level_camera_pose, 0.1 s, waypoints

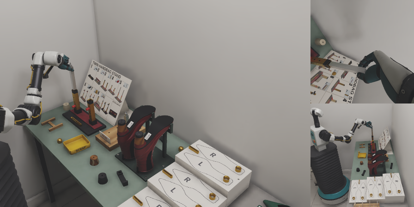R -496 747 1609, 54 67 51, -66 -4 75, 14, tips 15 32 125, 23 61 126, 6 62 125, -10 43 56, -22 42 51. Base. Camera 1076, 0 52 85, 100 0 0
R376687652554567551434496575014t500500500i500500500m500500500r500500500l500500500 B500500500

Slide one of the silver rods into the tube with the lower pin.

R376688652554567551434496575001t502517495i498488496m499493498r500499500l501500500 B500500499
